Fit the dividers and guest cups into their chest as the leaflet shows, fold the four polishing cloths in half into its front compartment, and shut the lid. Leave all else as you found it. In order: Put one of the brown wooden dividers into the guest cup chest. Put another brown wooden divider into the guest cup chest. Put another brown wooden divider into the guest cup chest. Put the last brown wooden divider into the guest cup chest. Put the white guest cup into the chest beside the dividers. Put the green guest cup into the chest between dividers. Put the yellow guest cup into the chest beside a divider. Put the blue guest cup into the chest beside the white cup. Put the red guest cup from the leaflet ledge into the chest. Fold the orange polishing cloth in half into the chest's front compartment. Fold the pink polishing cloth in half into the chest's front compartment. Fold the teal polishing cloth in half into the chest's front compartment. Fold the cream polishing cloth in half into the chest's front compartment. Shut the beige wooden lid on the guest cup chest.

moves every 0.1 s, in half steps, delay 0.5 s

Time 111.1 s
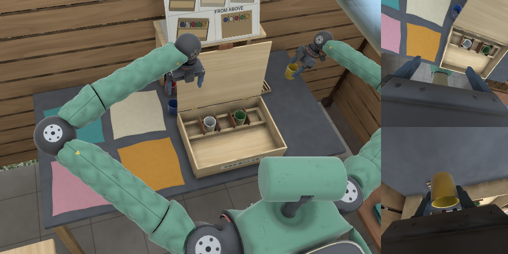C556 R650829554452587486529500404056e747769455 L516762466500600500593500536110e421726384

R444490407e509496486
R430494420e496494506
R421496430e483492521
R417502442
R416502452
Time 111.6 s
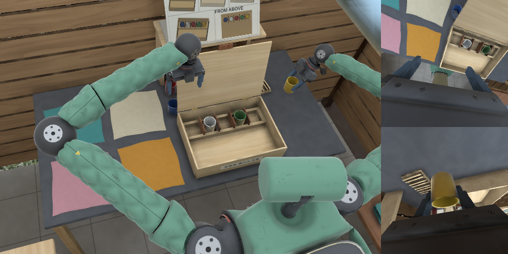C556 R644824528452587486529500404056e757770443 L515762467500600500593500536110e421726385

R418508462
R421510470
R423512476e455492552
R429514479e458490548
R447522485
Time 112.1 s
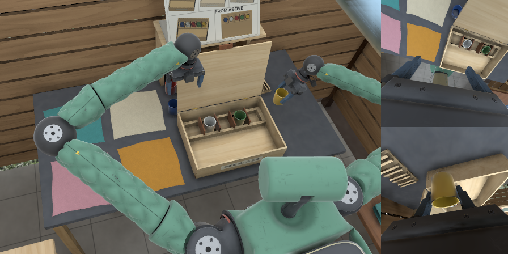C556 R625823509452587485530500405056e754769447 L515762467500600500593500536110e421726385

R465532488
R482536493500500500500
R492540498
R498542498
R500540498
